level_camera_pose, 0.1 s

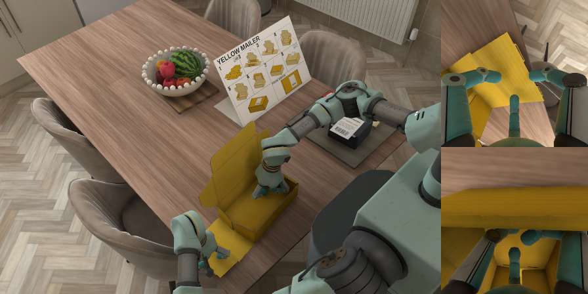R 54 1110 745, -13 99 0, 27 3 -96, 10, tips 0 2 145, 17 10 108, -16 9 108. L -137 1106 519, 13 98 13, -65 18 -73, 50, tips 0 35 135, 28 -16 132, -28 -16 133. Base. Camera 1127, -7 75 66, 100 9 0
R514778436487599500527503404010t500500500i500500500m500500500 L466776380513598513435518427050t500500500i500500500m500500500 B500500500

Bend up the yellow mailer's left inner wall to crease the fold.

R514782436488599500527503404025t500475511 L468771382522595523437532429035t500491498i500499500m500500499
